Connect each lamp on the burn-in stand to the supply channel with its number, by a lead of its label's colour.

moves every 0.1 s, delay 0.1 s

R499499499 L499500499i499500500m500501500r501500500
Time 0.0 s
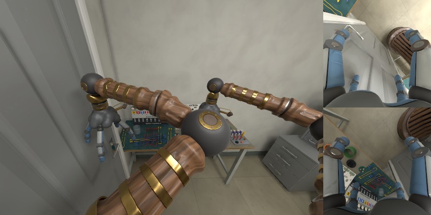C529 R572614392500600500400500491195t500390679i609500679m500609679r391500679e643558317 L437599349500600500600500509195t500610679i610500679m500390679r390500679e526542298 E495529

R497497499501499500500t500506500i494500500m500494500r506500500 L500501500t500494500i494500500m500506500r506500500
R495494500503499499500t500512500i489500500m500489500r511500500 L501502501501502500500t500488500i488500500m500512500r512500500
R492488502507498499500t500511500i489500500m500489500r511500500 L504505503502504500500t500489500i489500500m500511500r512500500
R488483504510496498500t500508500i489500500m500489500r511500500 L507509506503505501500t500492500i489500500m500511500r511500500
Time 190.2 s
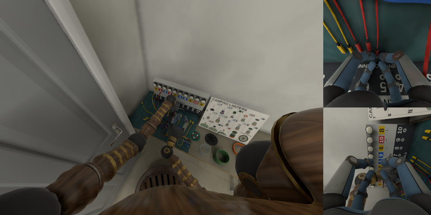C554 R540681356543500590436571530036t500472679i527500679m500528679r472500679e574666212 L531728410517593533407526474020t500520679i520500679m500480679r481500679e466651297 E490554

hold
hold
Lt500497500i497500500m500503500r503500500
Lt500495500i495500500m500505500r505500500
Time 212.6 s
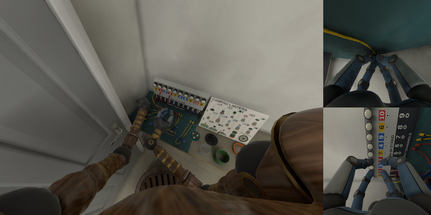C554 R515681369543501590436570530035t500473679i528500679m500527679r473500679e562674236 L448728432474567569451553431000t500510679i513496680m500492678r489501679e446663282 E490554

L507498496500502500500
L509498495500506500500
L508498496500511500500
L507499496500514500500
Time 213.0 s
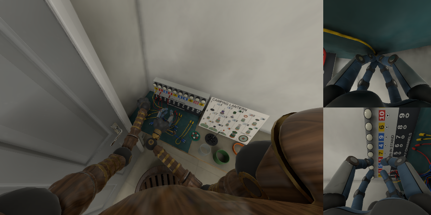C554 R515681369543501590436570530035t500473679i528500679m500527679r473500679e562674236 L450728431477567570448553433000t500510679i513496680m500492678r489501679e445664280 E490554

L507500496500515500500t500482489i474504483m500524484r525499484
L506499496501516500500
L507499496501516500500i475504484m500522485r524499485
L506499496500514499500t500480488i472504481m500526482r527499482
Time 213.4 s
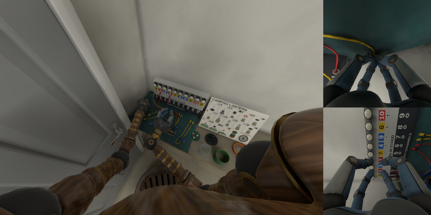C554 R515681369543501590436570530035t500473679i528500679m500527679r473500679e562674236 L454728430493567574434553446000t500510679i513496680m500493678r489501679e442667276 E490554

L505498497500511499500t500483489i475504484m500522485r523499484
L503499498500506500500t500489493i482504489m500514490r516499489
L501499499500502500500t500501497i496504495m500500497r503499496
Lt500508499i505504499m500490500r493499500
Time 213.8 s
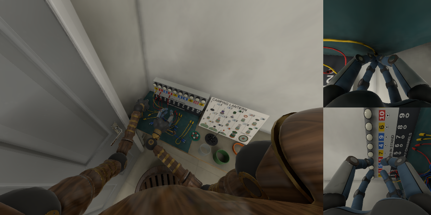C554 R515681369543501590436571530035t500473679i528500679m500527679r473500679e562674236 L457728429505567574427553457000t500510679i513496680m500492678r489501679e439667274 E490554

Lt500508500i506503500m501489501r493499500
Lt500506501r494499501
hold
hold
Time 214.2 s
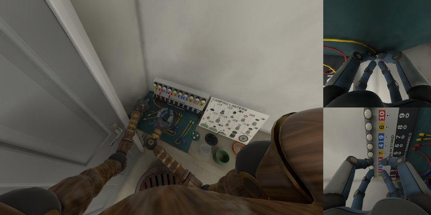C554 R515681369543501590436570530035t500473679i528500679m500527679r473500679e562674236 L457728429505567574427553457016t500518679i518500679m500482678r482500678e439667274 E490554

hold
hold
hold
L500495499
L500490499498500500500
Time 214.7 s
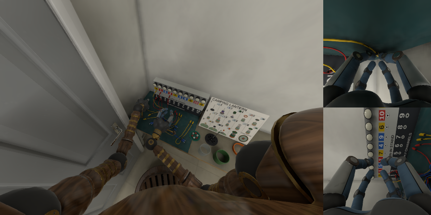C554 R515681369543501590436570530035t500473679i528500679m500527679r473500679e562674236 L457728429505567574427553457019t500519679i519500679m500481679r481500679e439667274 E490554

L500486501494500501500
L501485503489500501500
L501485504485500501500
L501487504482500501500
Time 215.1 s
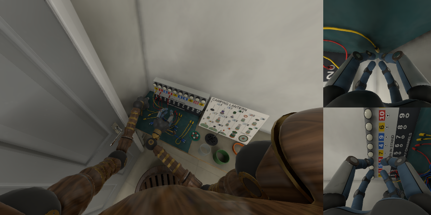C554 R515681369543501590436570530035t500473679i528500679m500527679r473500679e562674237 L457723430505573568426548453019t500519679i519500679m500481679r481500679e439665279 E490554

L501488504481501501500
L501488504482501501500
L500490503485500501500
L501492501489500501500
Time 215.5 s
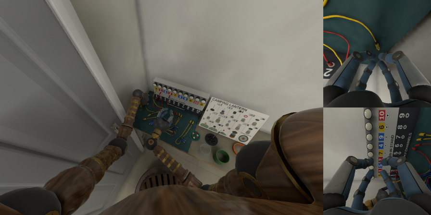C554 R515681369543501590436571530035t500473679i528500679m500527679r473500679e562674236 L457719431504588546426533442019t500519679i519500679m500481679r481500679e439656294 E490554

L500495500
L500497499
hold
hold
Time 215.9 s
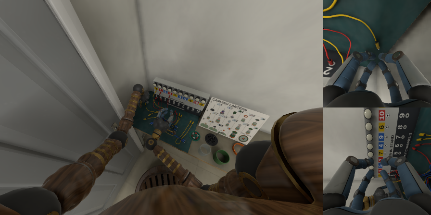C554 R515681369543501590436570530035t500473679i528500679m500527679r473500679e562674236 L457717431503593538425527439019t500519679i519500679m500481679r481500679e439652301 E490554

L500504500500496500500
L500508501500492500500
L499513502500488500500
L499516503500485500500
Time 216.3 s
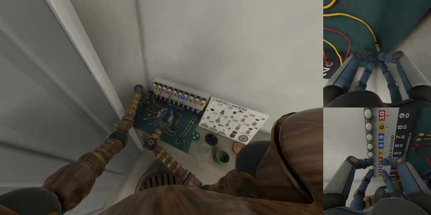C554 R515681369543501590436570530035t500473679i528500679m500527679r473500679e562674236 L457719431501593538429527435019t500519679i519500679m500481679r481500679e440651301 E490554

L500517504500488500500
L500516503500493500500
L500512500
L500506499
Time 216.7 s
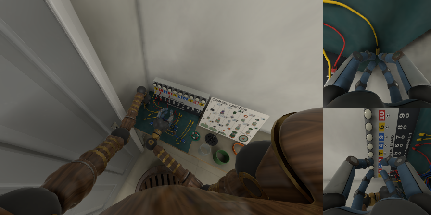C554 R515681369543501590436570530035t500473679i528500679m500527679r473500679e562674236 L456727433495593536441527423019t500519679i519500679m500481679r481500679e443649305 E490554

L499502499
hold
hold
Lt500497500i497500500m500502500r503500500
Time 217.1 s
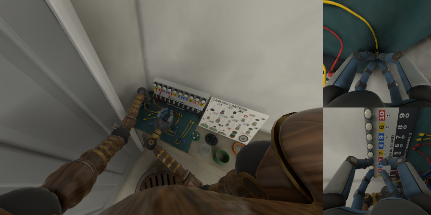C554 R515681369543501590436570530035t500473679i528500679m500527679r473500679e562674236 L456729433494593537442527423019t500519679i519500679m500481679r481500679e443648305 E490554

Lt500495500i494500500m500505500r505500500
Lt500495500r505500500
Lt500494500i493500499m500505500r505500500
Lt500494500i492501499m500505500r505500500
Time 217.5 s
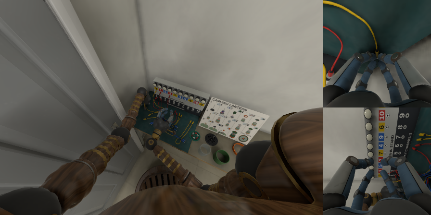C554 R515681369543501590436570530035t500473679i528500679m500527679r473500679e562674236 L456729433494593537442527423012t500516679i516499680m500484679r485500679e443648305 E490554

Lt500493499i492501499m500505500r506500500
Lt500492498i491502498m500506499r506500499
Lt500493498m500507499r506500499
Lt500489494i484502491m500512493r513500493
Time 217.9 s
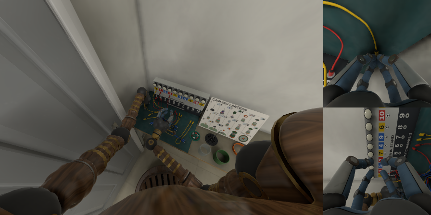C554 R515681369543501590436570530035t500473679i528500679m500527679r473500679e562674236 L456729433494593537442527423005t500512681i514498682m500487680r488500680e443648305 E490554

Lt500477485i465502477m500530479r531500479
Lt500466476i452502461m500544464r544500463
Lt500464474i449503456m500546460r547500459
L500500499
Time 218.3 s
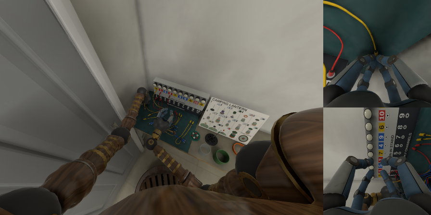C554 R515681369543501590436570530035t500473679i528500679m500527679r473500679e562674236 L456729433494593537442527423000t500509680i511497681m500490679r491500680e443648305 E490554

hold
hold
L502498498t500466473
L505495496
L508491494t500470478i456504464m500540468r540500467
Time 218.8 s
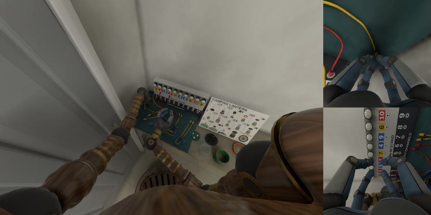C554 R515681369543501590436570530035t500473679i528500679m500527679r473500679e562674236 L456729433494593537442527423000t500509680i511496681m500490679r491500680e443649305 E490554

L511487491t500476484i463504473m500533476r533501476
L515483487500501500500t500481489i471504481m500525484r526501483
L519479484500501499500t500480488i469504480m500526483r527501482
L521475481500502497500t500477485i465504475m500531478r532500477
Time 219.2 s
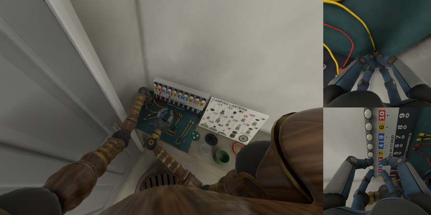C554 R515681369543501590436570530035t500473679i528500679m500527679r473500679e562674236 L461723429495593537441527424000t500509680i511496681m500490680r491500680e444652301 E490554

L523472477499504496500t500473482i460503471m500535474r536500473
L524469474499505495500t500471479i457503466m500539469r540500468
L524468472499506493500t500468476i453504461m500542465r543500464
L524468472498507493500t500465473i450504456m500545460r546500459
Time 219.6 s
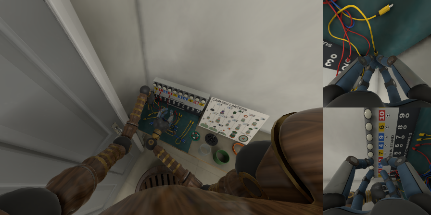C554 R515681369543501590436570530035t500473679i528500679m500527679r473500679e562674236 L472711420502593537439530427000t500509680i511496681m500490679r491500680e445657293 E490554

R499500500 L523469474498507493500
R496501502501499501500 L522472478498508491500
R491501504502498503500 L520477482498509490500
R483503507502497505500 L516482489498510489500
